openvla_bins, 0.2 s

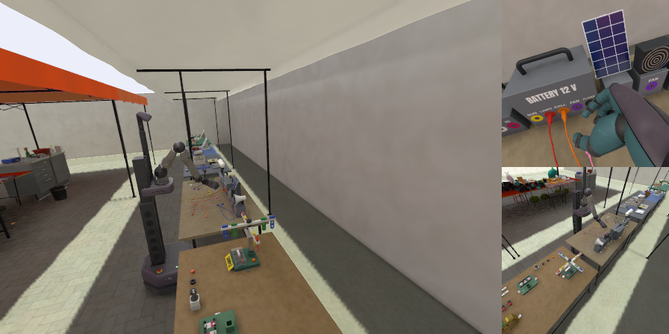R -354 196 2126, 12 45 89, 98 8 -17, 15, tips 14 26 125, 15 69 126, 6 43 74, -10 41 66, -21 39 59. Base. Camera 882, -5 -96 -27

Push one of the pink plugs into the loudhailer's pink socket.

129 155 122 116 137 132 41 128 128 128 128 128 128 128 128 128 128 128 128 128 128 128 128 128 128
